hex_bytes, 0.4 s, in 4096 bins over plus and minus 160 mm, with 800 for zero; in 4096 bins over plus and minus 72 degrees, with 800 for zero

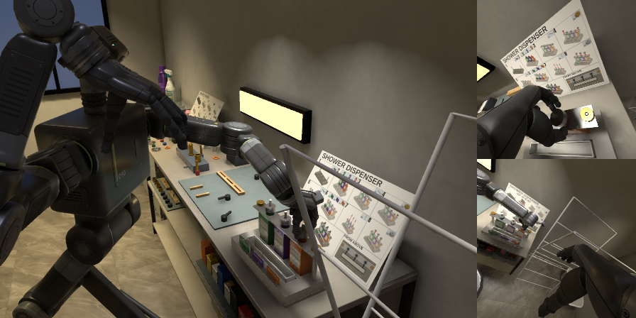R -158 188 549, 0 100 0, 97 0 24, 96, tips 15 -12 123, 21 106 124, 4 106 125, -13 107 122, -28 104 102. L 170 567 857, 0 100 -1, -68 0 -74, 41, tips 15 -19 124, 24 -75 125, 7 -74 125, -10 -41 65, -22 -39 59. Base. Camera 736, -1 37 93, 100 2 0

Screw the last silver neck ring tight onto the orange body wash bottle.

8018008008008008000008008008008008008008008008008008008008008008007FF80A7FD803805660B1C8027B38008018428017FF83A801800800800800800800800800800
